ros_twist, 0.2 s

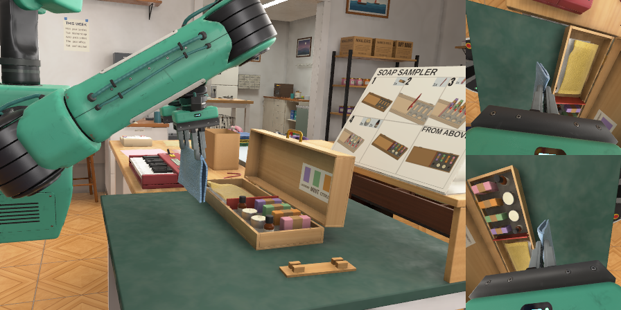R 458 53 190, 16 0 -99, -99 1 -16, 4. L 460 220 190, 15 -1 -99, 99 -1 15, 4. Base. Camera 154 -957 379, 36 92 -17, 93 -36 5

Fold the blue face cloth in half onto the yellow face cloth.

right_twist: {linear: {x: 0.101, y: 0.131, z: 0.005}, angular: {x: 0.01, y: -0.13, z: 0.00}}
right_gripper: {position: 0.002}
left_twist: {linear: {x: 0.102, y: 0.132, z: 0.003}, angular: {x: 0.00, y: -0.13, z: 0.04}}
left_gripper: {position: 0.003}
cmd_vel: {linear: {x: 0.000, y: 0.000}, angular: {z: 0.00}}
